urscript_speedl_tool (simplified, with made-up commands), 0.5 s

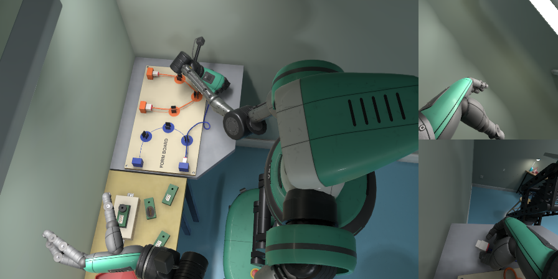R -16 1413 867, 21 92 34, 85 0 -52, 18, tips 15 23 124, 15 70 126, 7 43 74, -10 40 66, -22 39 59. L -264 738 179, -58 -2 82, 82 0 58, 96, tips 15 12 123, 21 -106 124, 4 -106 125, -13 -107 122, -28 -104 102. Base. Camera 1440, -4 91 41, 100 4 0

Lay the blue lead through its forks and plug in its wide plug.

right: speedl(in_tool([-0.008, 0.001, 0.025, -0.01, 0.00, 0.01]), a=5)
right: rq_move(211)
right: set_thumb([0.000, 0.006, 0.000])
right: set_index([0.000, -0.006, 0.001])
right: set_middle([0.000, 0.000, 0.000])
right: set_ring([0.000, 0.000, 0.000])
right: set_little([0.000, 0.000, 0.000])
left: speedl(in_tool([0.000, 0.000, 0.000, 0.00, 0.00, 0.00]), a=5)
left: rq_move(0)
left: set_thumb([0.000, 0.000, 0.000])
left: set_index([0.000, 0.000, 0.000])
left: set_middle([0.000, 0.000, 0.000])
left: set_ring([0.000, 0.000, 0.000])
left: set_little([0.000, 0.000, 0.000])
set_base([0.000, 0.000, 0.000])
